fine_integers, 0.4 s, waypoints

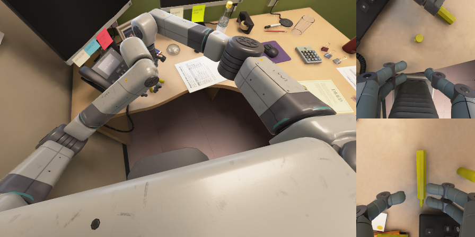R 659 -8 47, 0 0 -100, -86 50 0, 29, tips 0 -24 129, 12 23 131, -12 23 131. L 504 26 87, 16 -1 -99, 3 -100 1, 29, tips 0 24 146, 12 -23 147, -12 -23 147. Head -13 59. Camera 140 -15 578, 37 -12 -92, -22 -97 3
65921,-833,4671,-15653,27232,-36,2923,0,-2373,12940,1151,2261,13086,-1152,2261,13086,50446,2640,8703,31213,441,2479,2906,0,2365,14555,1152,-2251,14652,-1151,-2251,14652,-2272,10282

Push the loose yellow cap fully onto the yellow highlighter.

64886,84,4434,-15446,27374,-19,2946,0,-2403,12972,1152,2289,13098,-1151,2288,13098,50003,3087,8534,31183,1394,2700,2890,0,2330,14525,1151,-2285,14661,-1151,-2285,14661,-2272,10282
